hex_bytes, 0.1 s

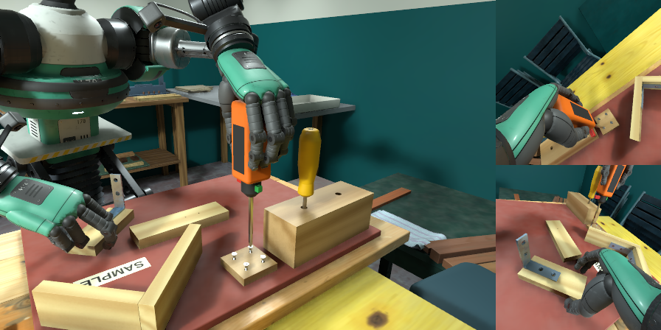R -254 280 445, 14 93 35, 98 -8 -15, 58, tips 15 10 124, 24 83 126, 7 83 125, -10 40 66, -22 39 59. L -3 130 418, -1 100 1, -55 -1 84, 35, tips 15 -24 124, 21 -75 125, 4 -74 126, -13 -74 122, -28 -71 109. Base. Camera 312, 0 33 94, 100 0 0

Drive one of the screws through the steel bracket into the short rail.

8008008008008008006528008008008008008008008008008008008008008008008008007F4800800800C96800800800800800800800800800800800800800800800800800800
